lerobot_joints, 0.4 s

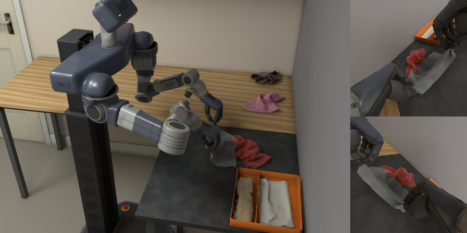R joints 11 82 -109 106 33 -66 93, 423 72 101, 5 9 -99, 93 36 8, 0, tips 15 40 123, 21 54 126, 3 52 124, -13 47 122, -28 49 109. L joints 107 31 -99 126 35 -74 4, 400 252 102, 8 -6 -100, -99 14 -8, 0, tips 15 -36 125, 21 -50 125, 4 -48 126, -12 -47 122, -28 -49 109. Torso joints 568. Base. Camera 689 -1295 1129, -25 81 -54, 96 29 -1
{"right_j1.pos": 11.1, "right_j2.pos": 82.4, "right_j3.pos": -108.9, "right_j4.pos": 105.8, "right_j5.pos": 33.2, "right_j6.pos": -66.4, "right_j7.pos": 93.2, "right_grip.pos": 0, "right_thumb_x.pos": 15.2, "right_thumb_y.pos": 40.4, "right_thumb_z.pos": 123.0, "right_index_x.pos": 21.0, "right_index_y.pos": 53.8, "right_index_z.pos": 125.7, "right_middle_x.pos": 3.4, "right_middle_y.pos": 51.6, "right_middle_z.pos": 124.3, "right_ring_x.pos": -12.9, "right_ring_y.pos": 47.2, "right_ring_z.pos": 122.0, "right_little_x.pos": -28.0, "right_little_y.pos": 49.4, "right_little_z.pos": 109.3, "left_j1.pos": 106.5, "left_j2.pos": 30.9, "left_j3.pos": -99.2, "left_j4.pos": 125.9, "left_j5.pos": 34.7, "left_j6.pos": -73.9, "left_j7.pos": 3.8, "left_grip.pos": 0, "left_thumb_x.pos": 14.6, "left_thumb_y.pos": -36.2, "left_thumb_z.pos": 124.6, "left_index_x.pos": 21.4, "left_index_y.pos": -49.8, "left_index_z.pos": 125.4, "left_middle_x.pos": 4.0, "left_middle_y.pos": -47.9, "left_middle_z.pos": 125.8, "left_ring_x.pos": -12.1, "left_ring_y.pos": -46.9, "left_ring_z.pos": 122.0, "left_little_x.pos": -27.7, "left_little_y.pos": -49.2, "left_little_z.pos": 109.4, "t1.pos": 568.3, "forward.pos": 0.0, "left.pos": 0.0, "turn_left.pos": 0.0}

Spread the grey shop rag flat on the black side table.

{"right_j1.pos": 9.9, "right_j2.pos": 79.9, "right_j3.pos": -111.1, "right_j4.pos": 106.9, "right_j5.pos": 30.6, "right_j6.pos": -68.7, "right_j7.pos": 96.1, "right_grip.pos": 0, "right_thumb_x.pos": 17.7, "right_thumb_y.pos": 56.7, "right_thumb_z.pos": 116.3, "right_index_x.pos": 20.2, "right_index_y.pos": 42.0, "right_index_z.pos": 120.9, "right_middle_x.pos": 4.0, "right_middle_y.pos": 48.7, "right_middle_z.pos": 122.7, "right_ring_x.pos": -12.9, "right_ring_y.pos": 48.0, "right_ring_z.pos": 122.0, "right_little_x.pos": -27.9, "right_little_y.pos": 49.9, "right_little_z.pos": 109.4, "left_j1.pos": 106.4, "left_j2.pos": 49.4, "left_j3.pos": -112.1, "left_j4.pos": 126.9, "left_j5.pos": 35.3, "left_j6.pos": -59.8, "left_j7.pos": 20.0, "left_grip.pos": 0, "left_thumb_x.pos": 15.6, "left_thumb_y.pos": -47.9, "left_thumb_z.pos": 120.9, "left_index_x.pos": 20.3, "left_index_y.pos": -41.8, "left_index_z.pos": 122.1, "left_middle_x.pos": 3.9, "left_middle_y.pos": -44.5, "left_middle_z.pos": 124.2, "left_ring_x.pos": -12.1, "left_ring_y.pos": -46.8, "left_ring_z.pos": 122.0, "left_little_x.pos": -27.7, "left_little_y.pos": -49.2, "left_little_z.pos": 109.4, "t1.pos": 568.3, "forward.pos": 0.1, "left.pos": 0.0, "turn_left.pos": 0.0}
